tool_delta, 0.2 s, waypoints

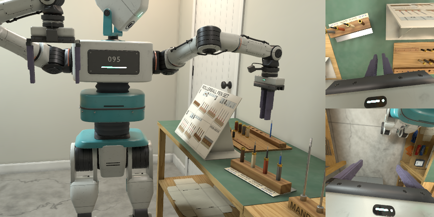R -347 135 1039, 0 100 0, 98 0 20, 128. L 433 292 1285, -1 100 0, -38 0 92, 18. Base. Camera 486, 1 21 98, 100 -3 0

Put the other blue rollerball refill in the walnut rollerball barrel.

R500500500500500500500 L460535502500499500500 B500500500
